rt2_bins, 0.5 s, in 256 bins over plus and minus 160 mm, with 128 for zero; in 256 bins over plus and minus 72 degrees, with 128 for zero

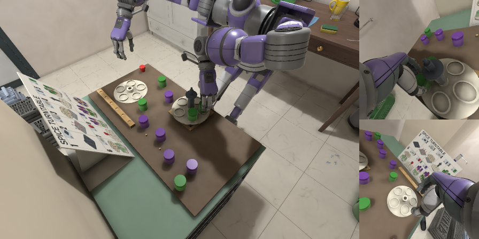R 519 -283 199, 0 0 -100, 93 37 0, 50, tips 15 14 124, 24 79 125, 7 80 125, -10 41 66. L 425 105 94, 0 0 -100, -58 -82 0, 45, tips 15 -17 124, 24 -77 125, 7 -77 125, -10 -41 61. Base. Camera 845 431 652, -41 -47 -79, -73 68 -3

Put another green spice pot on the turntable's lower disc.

0 98 163 93 128 128 154 120 128 128 128 128 128 128 128 128 128 128 128 128 136 147 195 128 128 98 123 128 130 128 128 127 128 128 126 128 128 128 130 128 128 128
